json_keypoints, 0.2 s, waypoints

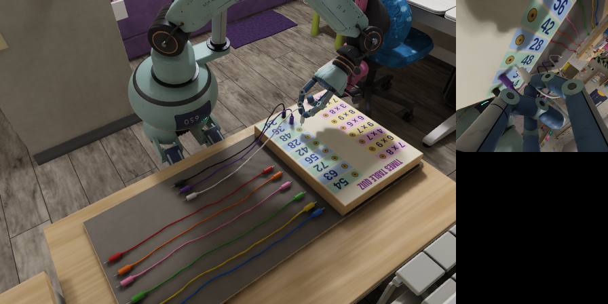R 388 189 110, 1 -78 -62, 1 -62 78, 14, tips 0 28 101, 8 2 144, -8 2 144. Base. Camera 948 -387 780, -61 34 -72, 54 84 -7
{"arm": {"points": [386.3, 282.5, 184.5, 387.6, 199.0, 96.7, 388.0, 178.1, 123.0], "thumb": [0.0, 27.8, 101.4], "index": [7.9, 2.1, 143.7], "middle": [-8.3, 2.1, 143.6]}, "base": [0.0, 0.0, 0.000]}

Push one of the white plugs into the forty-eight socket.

{"arm": {"points": [385.5, 275.6, 181.4, 386.5, 191.9, 94.9, 386.8, 178.7, 109.9], "thumb": [0.0, 27.9, 101.3], "index": [-5.1, -0.4, 137.0], "middle": [4.6, 0.6, 136.9]}, "base": [0.0, -0.1, 0.000]}
